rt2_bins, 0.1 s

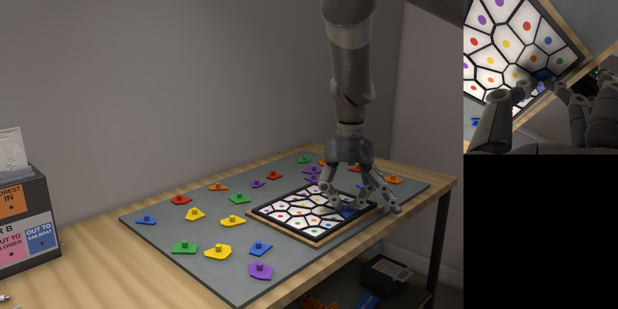R 454 -72 53, 0 0 -100, -89 -45 0, 10, tips 0 -18 176, 30 111 168, 0 15 178, -30 111 167. Base. Camera 136 787 487, 58 -75 -32, -80 -60 -4

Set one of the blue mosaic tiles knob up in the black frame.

0 128 128 128 128 128 128 233 128 126 128 128 128 128 128 130 128 128 128 128 128 128 128
